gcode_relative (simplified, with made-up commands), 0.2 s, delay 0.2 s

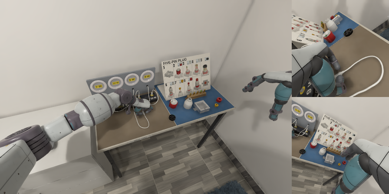R 427 -477 381, 0 0 -100, 100 0 0, 119, tips 21 -14 152, 30 130 154, 6 130 155. L 688 -42 4, 7 -2 -100, -26 96 -4, 8, tips 24 -38 133, 26 -78 135, 9 -54 93. Base. Head -5 46. Camera 134 -7 749, 69 -6 -72, -9 -100 0

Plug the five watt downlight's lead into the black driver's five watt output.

T2 G91 G1 X-0.3 Y0.4 Z-2.8 A0.0 B0.0 C0.0 S0.8
T2 M100 (thumb) 0.0 -3.0 0.0
T2 M100 (index) 0.1 3.9 0.0
